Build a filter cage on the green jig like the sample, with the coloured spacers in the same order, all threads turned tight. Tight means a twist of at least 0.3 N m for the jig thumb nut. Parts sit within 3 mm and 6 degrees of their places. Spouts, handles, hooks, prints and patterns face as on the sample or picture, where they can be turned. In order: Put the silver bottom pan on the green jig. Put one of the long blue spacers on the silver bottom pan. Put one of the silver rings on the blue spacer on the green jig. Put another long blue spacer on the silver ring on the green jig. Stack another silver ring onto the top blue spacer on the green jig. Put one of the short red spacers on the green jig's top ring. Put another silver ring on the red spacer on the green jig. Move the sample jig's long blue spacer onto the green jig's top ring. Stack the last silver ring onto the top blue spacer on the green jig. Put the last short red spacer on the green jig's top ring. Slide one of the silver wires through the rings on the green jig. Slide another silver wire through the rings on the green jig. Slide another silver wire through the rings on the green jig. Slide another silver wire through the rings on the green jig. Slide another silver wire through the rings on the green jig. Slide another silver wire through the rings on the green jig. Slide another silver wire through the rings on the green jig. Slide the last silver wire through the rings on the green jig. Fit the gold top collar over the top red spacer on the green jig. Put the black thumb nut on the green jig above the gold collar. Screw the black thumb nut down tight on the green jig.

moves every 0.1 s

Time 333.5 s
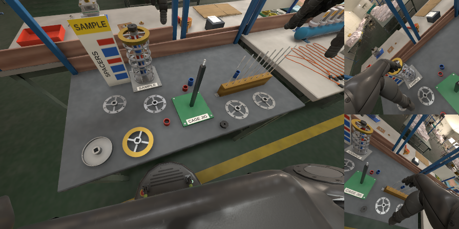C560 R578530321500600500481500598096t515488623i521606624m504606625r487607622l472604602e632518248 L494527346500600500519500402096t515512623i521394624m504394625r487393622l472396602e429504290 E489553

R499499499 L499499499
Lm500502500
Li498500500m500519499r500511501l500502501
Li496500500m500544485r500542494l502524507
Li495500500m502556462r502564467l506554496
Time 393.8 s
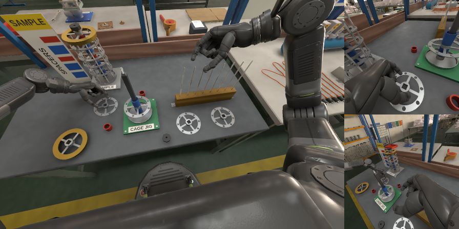C560 R524554330440570462447500585029t515516625i515577625m506543574r490540566l478539560e609578296 L412621341542587473446500416036t515488624i515418626m507456574r490460566l478461560e375560261 E489553

R500499499 L500505499t500494500i500505500
L500510499
L501515499t500494500i500505500
L501515499t500496500i500506500
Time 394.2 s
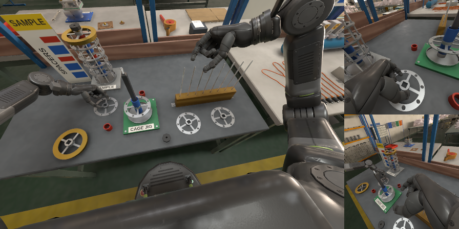C560 R524554330440570462447500585029t515516625i515577625m506543574r490540566l478539560e609578296 L412625341542587473446500416028t515482624i515423626m507456574r490460566l478461560e376562261 E489553

L501513499t500496500i500506500
L500509499i500506500
L500505499t500496500i500506500
L500502499t500496500i500506500
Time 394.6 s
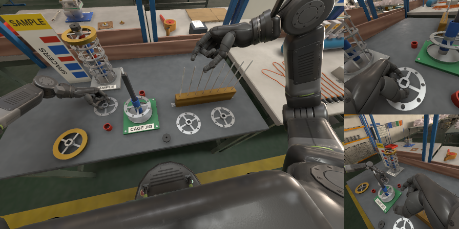C560 R524554330440570462447500585029t515516625i515577625m506543574r490540566l478539560e609578296 L412629341542587473446500416020t515478624i515431626m507456574r490460566l478461560e377564262 E489553

Lt500496500i500506500
L501500499t500495500i500502500
Lt500496499i500506498
Lt501488497i502513496m500500498r500499498l501500498
Lt501481495i503520494m500500497r500500497
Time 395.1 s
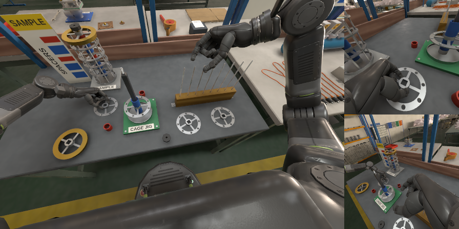C560 R524554330440570462447500585029t515516625i515577625m506543574r490540566l478539560e609578296 L412629341542587473446500416017t515477624i515434625m507456573r490460565l479461559e377564262 E489553

Lt501479494i503520493l501499497
Li503520494m500500497r500500497
Lm500500497r500500497l501500497
L500499500500500500500m500500497l500500498
Lm500500497r500500497l500500498
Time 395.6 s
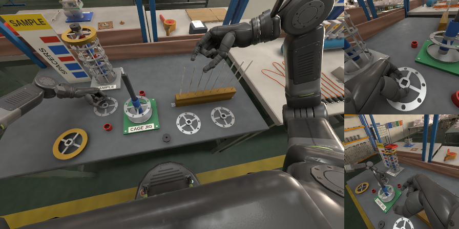C560 R524554330440570462447500585029t515516625i515577625m506543574r490540566l478539560e609578296 L412629341542587473446500416016t515476624i515434625m507456569r490460561l479460555e377564262 E489553

Lm500500497l500500498
L500497499t500489498i501511497m500500497r500499497l500499498
L500494499t500491498i501509498m500500497r500499497l500499498
L501486499m500500497l500499498
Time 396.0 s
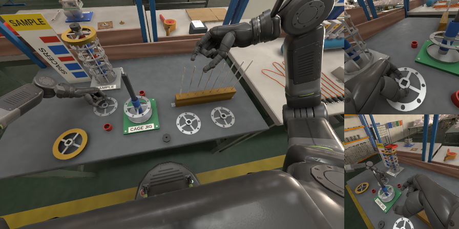C560 R524554330440570462447501585029t515516625i515577625m506543574r490540566l478539560e609578296 L412628341542587473446500416017t514476624i515434626m507456565r490459557l478459553e377564262 E489553

L501476499t502489498r500499498l500499498
L502465499500499500500t502487497i502513496m500499498r500499499e494482495
L504456499500497500500t502485497i502515496r500498499e492477493
L508448499500496500500t502483496i503517495
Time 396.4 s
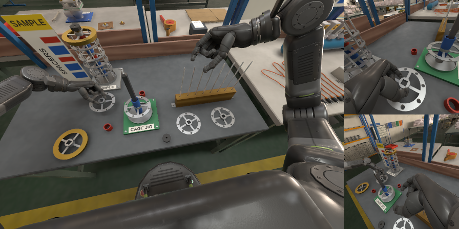C560 R524554330440570462447500585029t515516625i515577625m506543574r490540566l478539560e609578296 L413615341543587474448500414017t514476624i515434626m507455563r490458556l478458551e374558260 E489553

L511443498500494500500t502481495i503518494
L513439498500494500500t503480494i504520493
L515438498500493500500i503520493e494474491
L518440499500494500500e497474495
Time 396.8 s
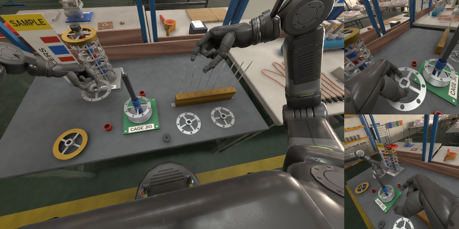C560 R524554330440570462447500585029t515516625i515577625m506543574r490540566l478539560e609578296 L418592341545587478456500410016t514476624i515434625m507455563r490457556l478458551e371549255 E489553

L522441500500496500500e500476499
L526443501500498500500e503478504
L530444502e506477509
L533446502
